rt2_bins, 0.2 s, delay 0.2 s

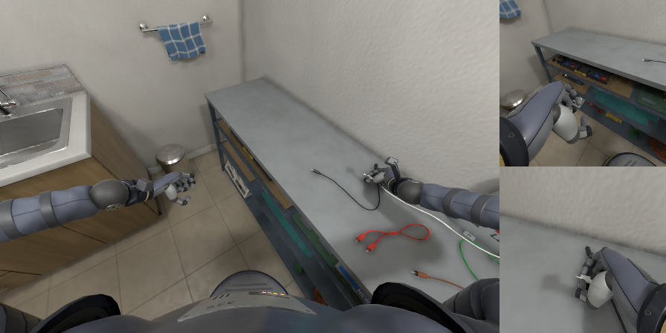R 521 -518 2, 47 32 -82, 56 -83 0, 2, tips 17 34 106, 20 57 109, 7 45 64, -10 41 58, -21 41 53. L 412 182 90, -10 -57 -82, -98 18 0, 13, tips 17 -27 107, 17 -67 107, 7 -44 74, -10 -40 66, -22 -39 60. Base. Head -2 52. Camera 126 -3 596, 62 -2 -79, -3 -100 0

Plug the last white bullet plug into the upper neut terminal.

0 121 123 140 128 128 128 255 126 122 132 126 133 132 128 128 128 127 129 128 128 128 128 128 128 128 128 128 128 219 128 128 128 128 128 128 128 128 128 128 128 128 128 128 128 128 128 128 128 128
